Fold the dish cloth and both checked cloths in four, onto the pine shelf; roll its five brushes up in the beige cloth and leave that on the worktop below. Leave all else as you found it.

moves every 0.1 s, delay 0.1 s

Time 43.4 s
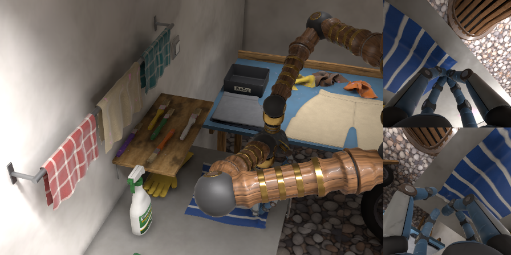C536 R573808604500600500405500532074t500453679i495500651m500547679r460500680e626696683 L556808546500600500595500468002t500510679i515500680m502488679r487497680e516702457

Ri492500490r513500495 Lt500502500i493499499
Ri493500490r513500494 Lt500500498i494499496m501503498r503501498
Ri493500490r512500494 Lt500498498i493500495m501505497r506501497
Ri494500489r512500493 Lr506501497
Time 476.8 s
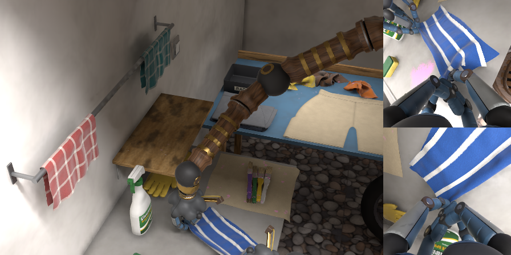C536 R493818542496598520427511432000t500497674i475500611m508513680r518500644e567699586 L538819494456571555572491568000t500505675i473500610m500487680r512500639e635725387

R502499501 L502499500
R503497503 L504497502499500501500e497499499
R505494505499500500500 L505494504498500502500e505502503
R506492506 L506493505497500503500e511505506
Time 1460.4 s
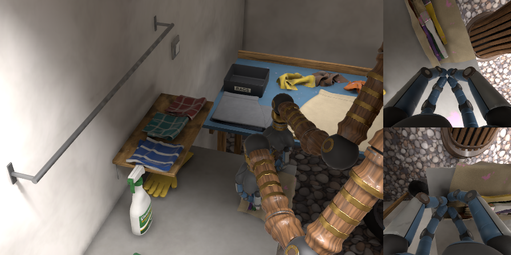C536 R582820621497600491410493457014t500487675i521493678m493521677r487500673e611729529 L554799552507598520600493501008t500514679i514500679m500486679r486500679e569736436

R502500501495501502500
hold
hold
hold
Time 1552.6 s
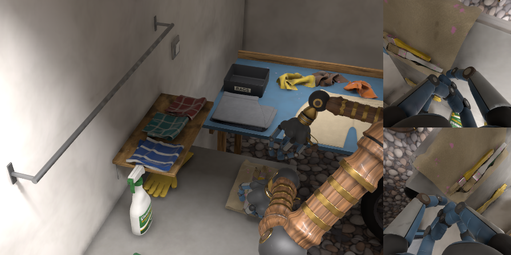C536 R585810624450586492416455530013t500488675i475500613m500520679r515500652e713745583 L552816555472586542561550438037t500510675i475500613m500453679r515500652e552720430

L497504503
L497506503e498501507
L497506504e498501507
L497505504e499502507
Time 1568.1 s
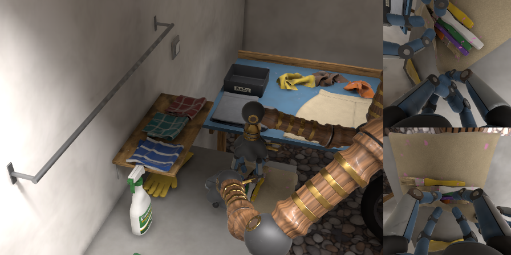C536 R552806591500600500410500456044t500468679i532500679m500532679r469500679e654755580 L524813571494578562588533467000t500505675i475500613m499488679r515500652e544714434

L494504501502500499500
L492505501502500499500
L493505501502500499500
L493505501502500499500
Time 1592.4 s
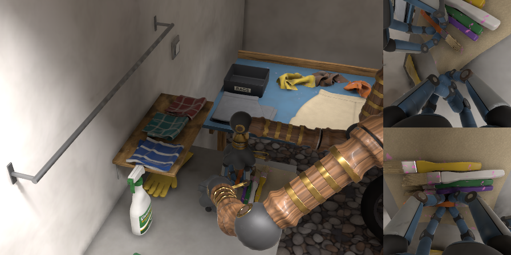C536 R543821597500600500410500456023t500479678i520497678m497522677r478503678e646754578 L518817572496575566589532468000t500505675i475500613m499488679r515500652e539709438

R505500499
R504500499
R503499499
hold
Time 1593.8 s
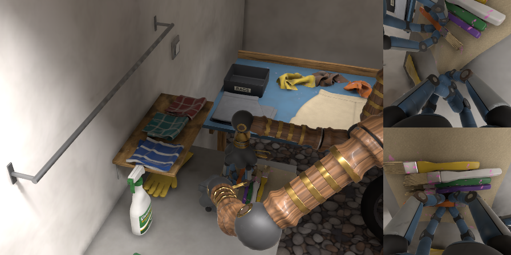C536 R544819597500600500410500456023t500479678i520497678m497522677r478503678e647754578 L518816572496575566589532468000t500505675i475500613m499488679r515500652e539709438

R500494499
R501494499
R501494499
R502494499500499499500
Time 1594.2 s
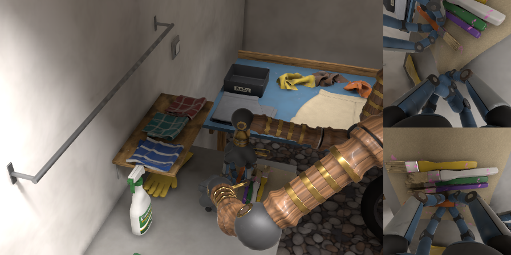C536 R544816596500600500410500456023t500479678i520497678m497522677r478503678e647754578 L518817572496575566589532468000t500505675i475500613m499488679r515500652e539709438

R503494498
R503494497499499499500
R505494497499499498500
R506494497499499498500
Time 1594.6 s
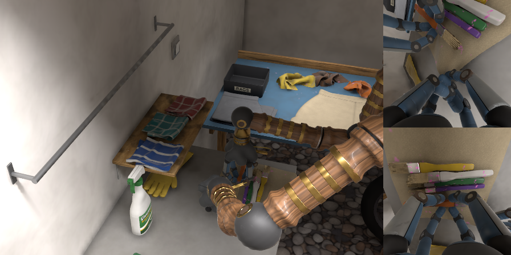C536 R545814595502600499411501455023t500479678i520497678m497522677r478503678e647754578 L518816572496575566589532468000t500505675i475500613m499488679r515500652e539709438

R506495496499498498500
R507496496
R507497496500499498500
R507499497499499498500
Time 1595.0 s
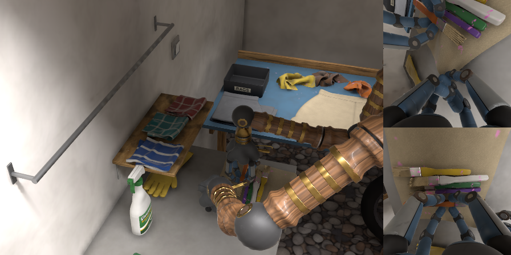C536 R547812593504600498412503453023t500479678i520497678m497522677r478503678e647754578 L518817572496575566589532468000t500505675i475500613m499488679r515500652e539709438

R507500497499499498500
R507500497499498498500
R507499496499498498500
R507499496499499498500
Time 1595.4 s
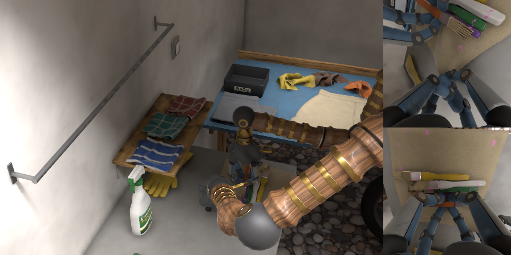C536 R550812592507600497413505451023t500479678i520497678m497522677r478503678e648754578 L518817572496575566589532468000t500505675i475500613m499488679r515500652e539709438

R507500497499499498500
R506500498499499498500
R505500498500499498500
R504500498500499498500
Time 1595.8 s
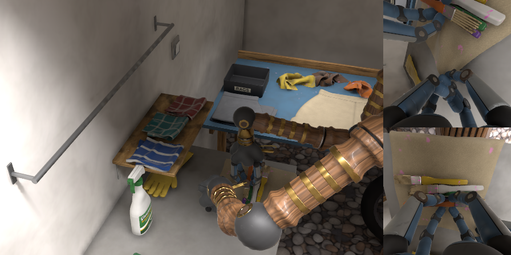C536 R552812590510599496414507449023t500479678i520497678m497522677r478503678e648755578 L518816572496575566589532468000t500505675i475500613m499488679r515500652e539709438

R504501499
R504502500
R504502500
R503503499
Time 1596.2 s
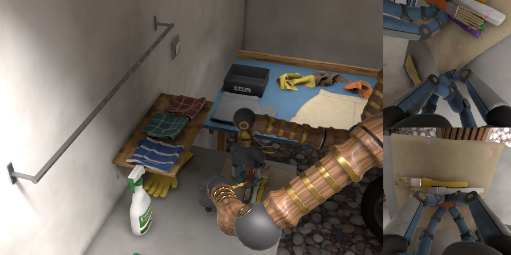C536 R554813590512599496415508449023t500479678i520497678m497522677r478503678e648755578 L518817572496575566589532468000t500505675i475500613m499488679r515500652e539709438

R503503499
R503503500
hold
hold
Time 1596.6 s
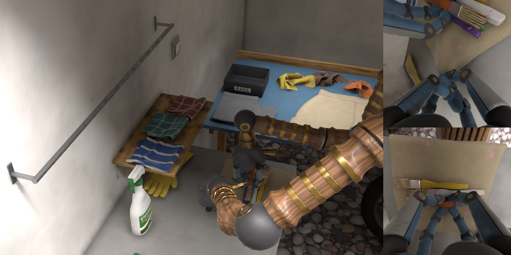C536 R555815590512599496415509449023t500479678i520497678m497522677r478503678e649755578 L518816572496575566589532468000t500505675i475500613m499488679r515500652e539709438

hold
R501500500
R501501500
R501502500
hold
R501501500
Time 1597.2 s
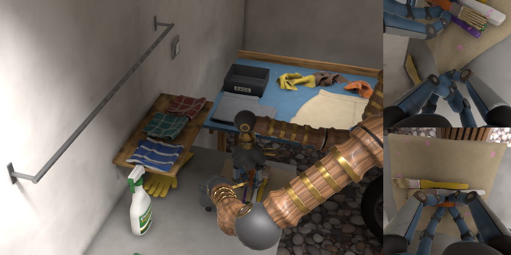C536 R554816589512599496415508449023t500479678i520497678m497522677r478503678e650755578 L518816572496575566589532468000t500505675i475500613m499488679r515500652e539709438

hold
hold
hold
Rt500503499i495502498m501495498r506498498
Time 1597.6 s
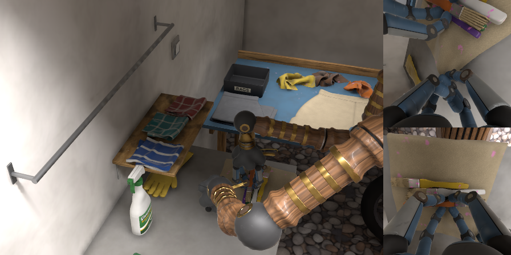C536 R554816589512599496415509449023t500479678i520497678m497522678r478503678e649755578 L518817572496575566589532468000t500505675i475500613m499488679r515500652e539709438

Rt500499500i499500500m500499500r501500500
Ri501500500m500501500r499500500
Rt500498500i502500500m500502500r499500500
Rt500498499i502501499m501502499r498499499
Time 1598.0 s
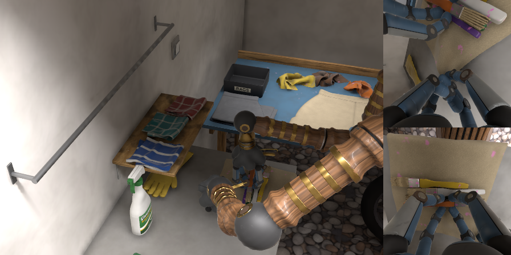C536 R554816589512599496415509449025t500478678i521496678m497523678r477504679e649755578 L518817572496575566589532468000t500505675i475500613m499488679r515500652e539709438

Rt500497500i503501500m501503500r497499500
Rt500496500i504501500m501503500r496499499
Rt500496501i503500500
Ri503500500m500501500r499500500
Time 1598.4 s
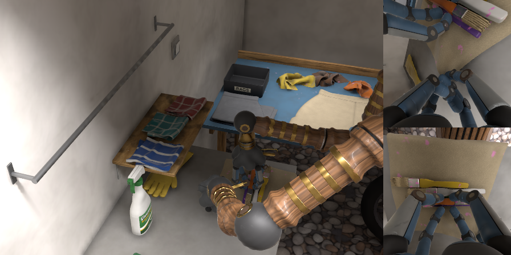C536 R554816589512599496415509449031t500475678i524497678m498526678r474503678e650755578 L518817572496575566589532468000t500505675i475500613m499488679r515500652e539709438

Ri502501501m501501501r499498501
Ri502502501m502501501
Ri502502501r499497501
Rt500499500m501501500
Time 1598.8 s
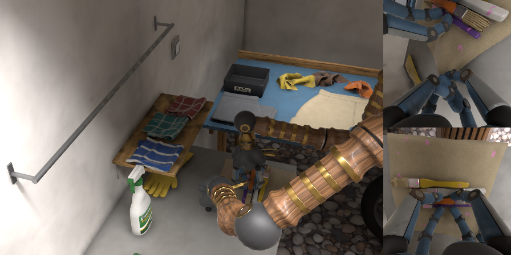C536 R554816589512599496415508449035t500472678i527498678m498528679r472502679e650755578 L518816572496575566589532468000t500505675i475500613m499488679r515500652e539709438

Ri501501500m501501500
Ri501501500
hold
hold
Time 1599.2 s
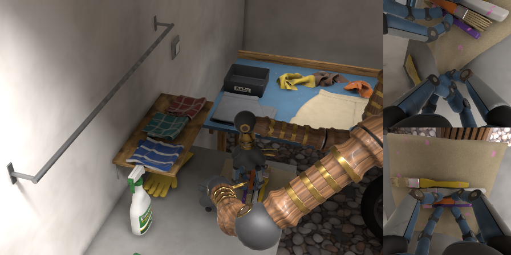C536 R554816589512599496415508449037t500472678i528499679m500528679r471500679e650755578 L518816572496575566589532468000t500505675i475500613m499488679r515500652e539709438

hold
hold
hold
R501494501
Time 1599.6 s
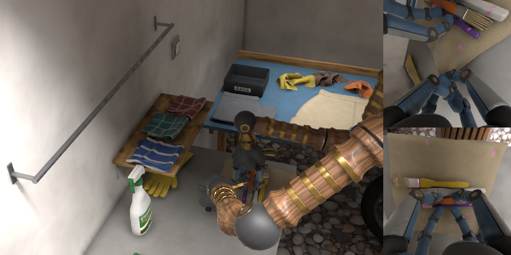C536 R554816589512599496415508449037t500472678i529500679m500529679r471500679e650755578 L518816572496575566589532468000t500505675i475500613m499488679r515500652e539709438

R501489501
R500488502500500501500
R500489503499501501500
R501490504499503502500
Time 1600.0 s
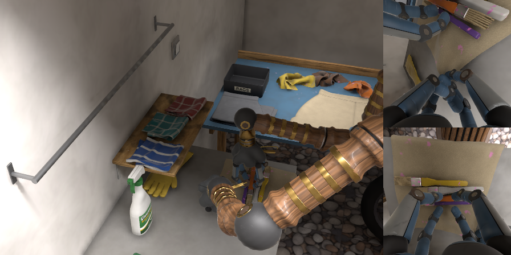C536 R554812590511599496415508449037t500472678i529500679m500529679r471500679e649755578 L518817572496575566589532468000t500505675i475500613m499488679r515500652e539709438

R501491505499504504500
R501492506499505504500
R500492508498506504500
R500492510498506504500
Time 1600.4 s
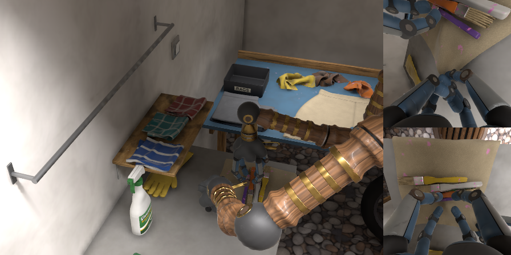C536 R554808592506600494411503454037t500472678i529500679m500529679r471500679e651755579 L518816572496575566589532468000t500505675i475500613m499488679r515500652e539709438

R500492511499506504500
R499494512499506505500
R499495513498505505500
R499496513498505504500
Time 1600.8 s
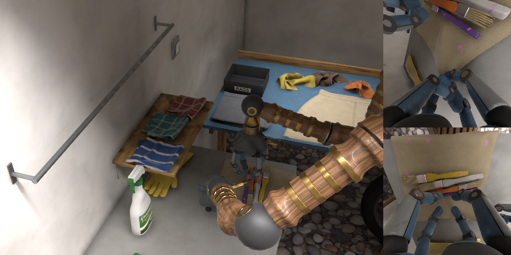C536 R553805596499600492407496462037t500472678i529500679m500529679r471500679e654755581 L518817572496575566589532468000t500505675i475500613m499488679r515500652e539709438

R499497513499505504500
R499497513499505504500
R500498513499504503500
R500499511499503503500
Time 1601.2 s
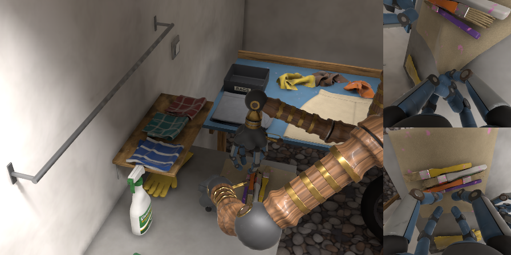C536 R552804602493599490406490469037t500472678i529500679m500529679r471500679e656755582 L518816572496575566589532468000t500505675i475500613m499488679r515500652e539709438

R499499508499502502500
R500499505500502501500
R501499502500501501500
hold
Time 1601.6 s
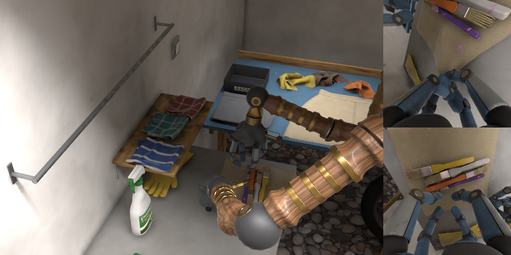C536 R551804606490599489405487473037t500472678i529500679m500529679r471500679e656755582 L518816572496575566589532468000t500505675i475500613m499488679r515500652e539709438

hold
R500500502500501500500t500494501i506500500m500506500r494500500 L503497500
R499500505499502500500t500489501i511500500m500511500r489500500 L504496500
R498500507498503500500 L505496500
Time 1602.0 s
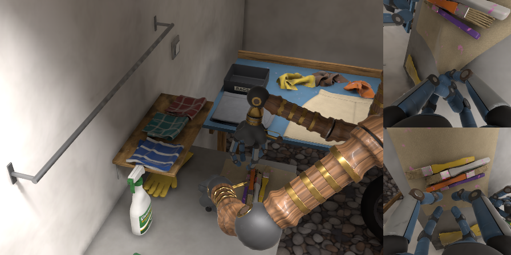C536 R551804606489599489404486474038t500471678i529500679m500529679r471500679e656755582 L518816572496575566589532468000t500505675i475500613m499488679r515500652e539709438

R497500507498503500500t500494500 L505495500499501501500
R497501507498503500500 L506494501
R497501508497504499500 L507494501499501501500
R497500510497505499500 L508494500
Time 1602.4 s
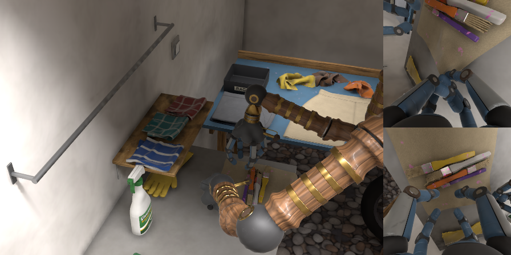C536 R549804610489598486403486479059t500461679i539500679m500539679r461500679e653755582 L520814572496576565589533467000t500505675i475500613m499488679r515500652e540710436

R497500510497505500500 L509493500499500501500
R496501509497505500500 L509493501498500501500
R496501509497505500500 L509493501498501502500
R496501509497505500500 L508494501498501502500
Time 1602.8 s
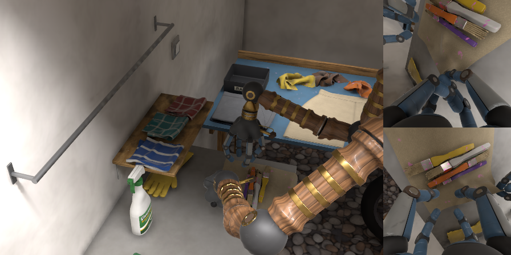C536 R547805613488598482402486486059t500461679i539500679m500539679r460500679e648755582 L523812572496577564588533466000t500505675i475500613m499488679r515500652e542711435

R496500509497505500500 L509493501498501502500
R495501508497506500500e485497497 L510493501
R496501507497506500500 L510493501498501502500
R496501504496505499500 L510494501498501502500
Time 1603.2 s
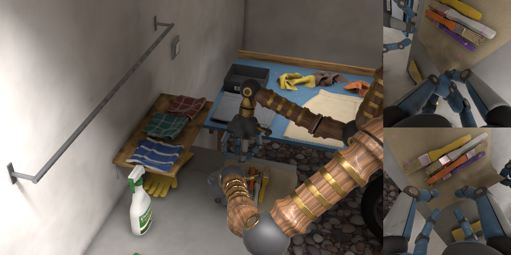C536 R545806618487597478401486496059t500461679i539500679m500539679r460500679e644754582 L527809572494579562587535464000t500505675i475500613m499488679r515500652e543713433

R496501505496505499500 L510494501498501502500
R496500504497505499500 L509494501498501502500
R496500504497505499500 L510494501
R497501504496505499500 L510495501499500501500
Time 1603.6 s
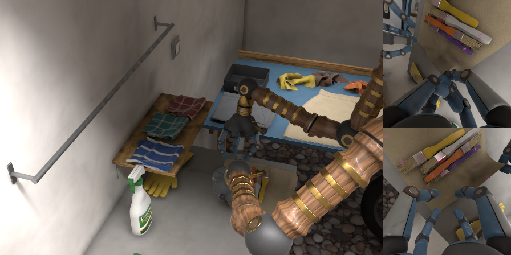C536 R542806619487595473401487505059t500461679i539500679m500539679r460500679e639753581 L530806572493580559585536461000t500505675i475500613m499488679r515500652e544714433

R497501503496505500500 L509495501
R497500502497504500500 L508496501
R498500502498503499500 L508497501
R499500502498503499500 L508497500
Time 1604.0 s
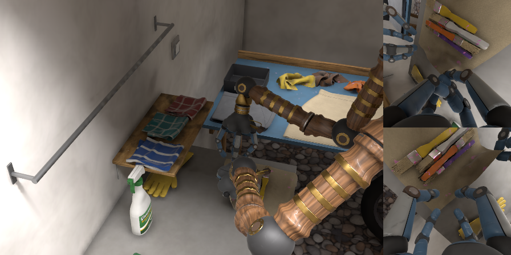C536 R540807621486594469401489513059t500461679i539500679m500539679r460500679e635752582 L534805573492581559585537461000t500505675i475500613m499488679r515500652e546715433

R499500502498503500500 L507497500
R499500501498503500500 L506497500
R499500500498503499500 L505497501
L504498501
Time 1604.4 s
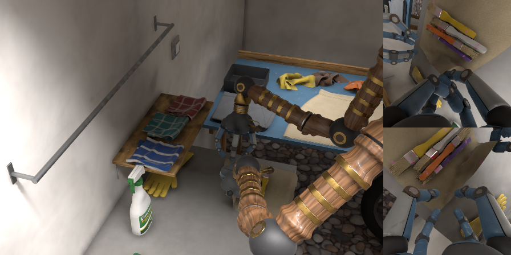C536 R539807622485593466402490517059t500461679i539500679m500539679r460500679e633751582 L537804573492581559585537461000t500505675i475500613m499488679r515500652e547716432

L502499500
hold
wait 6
Ri494500501
Ri490500498
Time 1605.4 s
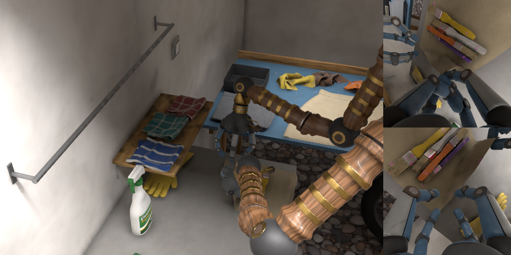C536 R539807622485593466402491519059t500461679i539500679m500539679r460500679e632751582 L537803573492581559585537461000t500505675i475500613m499488679r515500652e547717432

Ri487500495
Ri487500495
Ri487500494
Ri488500494
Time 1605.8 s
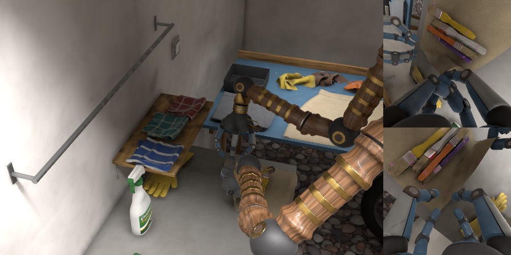C536 R539807622485593466402491519059t500461679i527500675m500539679r460500679e632751582 L537803573492581559585537461000t500505675i475500613m499488679r515500652e547717432

Ri488500493
Ri488500493
Ri489500492
Ri489500492
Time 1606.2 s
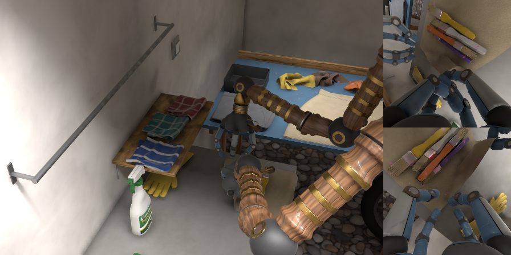C536 R539807622485593466402491519059t500461679i513500668m500539679r460500679e632751582 L537803573492581559585537461000t500505675i475500613m499488679r515500652e547717432

Ri489500492
Ri490500491
Ri490500491r506500501
Ri491500491
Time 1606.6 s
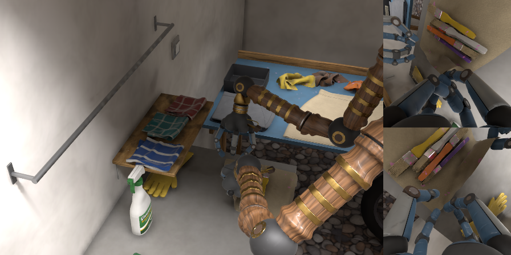C536 R539807622485593466402491519059t500461679i502500660m500539679r460500679e632751582 L537803573492581559585537461000t500505675i475500613m499488679r515500652e547717432

Ri491500490r513500495
Ri491500490r513500495
Ri492500490r513500495
Ri492500490r513500494
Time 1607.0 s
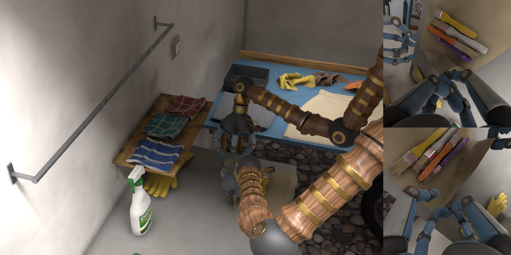C536 R539807622485593466402491519059t500461679i489500647m500539679r472500676e632751582 L537803573492581559585537461000t500505675i475500613m499488679r515500652e547717432

Ri493500489r512500493
Ri493500489r512500493
Ri494500489r511500494
Ri494500489r510500495
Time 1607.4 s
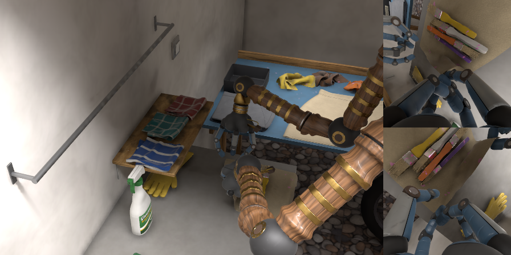C536 R539807622485593466402491519059t500461679i481500635m500539679r486500669e632751582 L537803573492581559585537461000t500505675i475500613m499488679r515500652e547717432

Ri495500489r509500495
Ri496500490r509500495
Ri498500492r509500495
Rt500505500i499500494m500495500r509500495
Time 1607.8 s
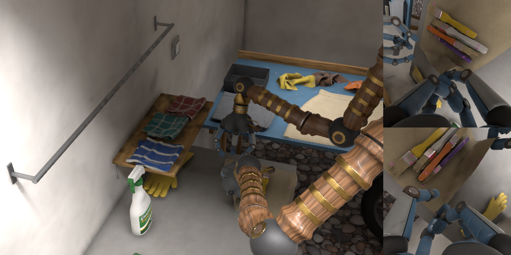C536 R539807622485593466402491519059t500461679i474500622m500539679r497500664e632751582 L537803573492581559585537461000t500505675i475500613m499488679r515500652e547717432

Ri500500495r508500494
Rt500504500i501500496r508500494
Rr508500494
Rr508500494
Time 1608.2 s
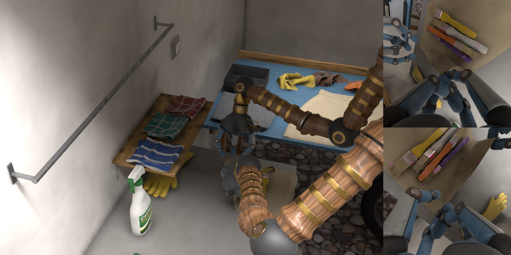C536 R539807622485593466402491519051t500465679i474500616m500536679r506500658e632751582 L537803573492581559585537461000t500505675i475500613m499488679r515500652e547717432

Rr508500494
hold
hold
Rt500501499
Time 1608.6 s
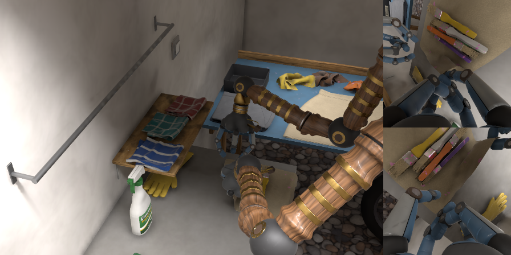C536 R539807622485593466402491519050t500465679i475500613m500535679r515500652e632751582 L537803573492581559585537461000t500505675i475500613m499488679r515500652e547717432

Rt500504497i499500500
Rt500504497
Rt500504497
hold
hold
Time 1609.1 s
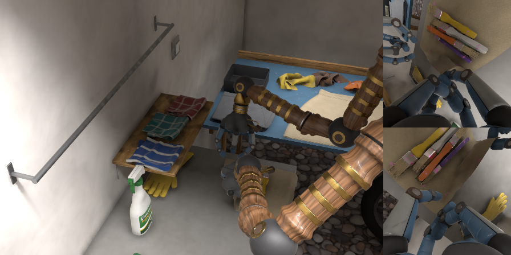C536 R539807622485593466402491519045t500470675i475500613m500535679r515500652e632751582 L537803573492581559585537461000t500505675i475500613m499488679r515500652e547717432

R500500498
R499501497499501499500
R499502496499501498500
R499503496499502498500
R498504495498502498500
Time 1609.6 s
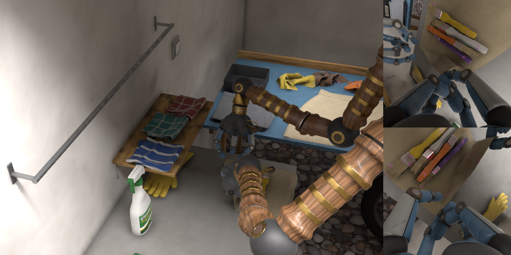C536 R538808621486593465402493520045t500470675i475500613m500535679r515500652e631751582 L537803573492581559585537461000t500505675i475500613m499488679r515500652e547717432

R498505495498502498500
R498506495499502497500
R499507494499502497500
R499507494498502497500
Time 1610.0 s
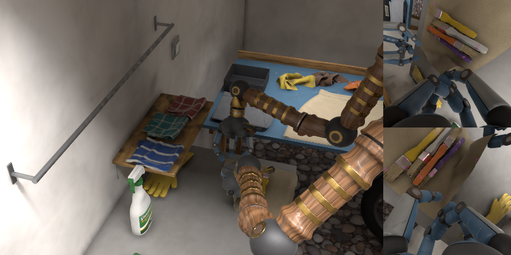C536 R537810618489592463403498523045t500470675i475500613m500535679r515500652e629750582 L537803573492581559585537461000t500505675i475500613m499488679r515500652e547717432

R499508494498503497500
R498509494499503497500
R499509494499502497500
R500509495498502497500
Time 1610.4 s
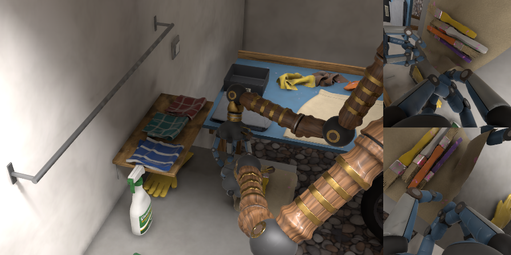C536 R536814616492592461404502527045t500470675i475500613m500535679r515500652e627749581 L537803573492581559585537461000t500505675i475500613m499488679r515500652e547717432

R501509497498502498500
R502508498499501499500
R503507499
R504506499
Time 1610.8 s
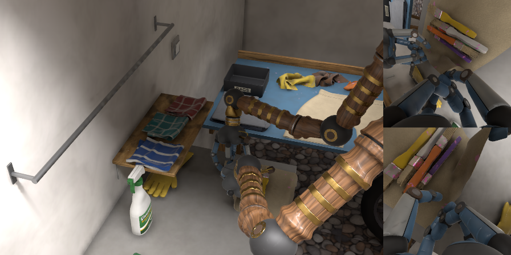C536 R536818614494591459405507529045t500470675i475500613m500535679r515500652e625748581 L537803573492581559585537461000t500505675i475500613m499488679r515500652e547717432

R504505499
hold
hold
hold
